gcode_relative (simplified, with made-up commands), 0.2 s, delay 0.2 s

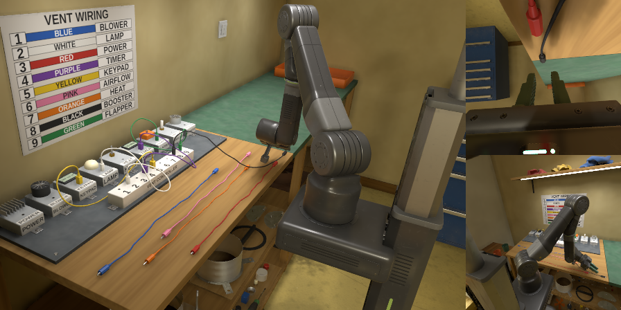R 331 -403 59, -1 -82 -57, 100 -2 0, 23. Base. Camera -54 988 695, 35 -83 -43, -90 -42 7

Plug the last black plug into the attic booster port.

G91 G1 X-0.6 Y-8.7 Z-4.8
